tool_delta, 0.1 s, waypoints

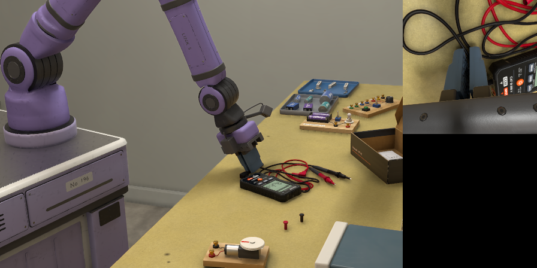R 95 590 1478, 40 91 -7, 64 -33 -69, 5. Camera 613, -2 32 95, 100 5 0

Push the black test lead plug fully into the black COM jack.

R500504502502500500495
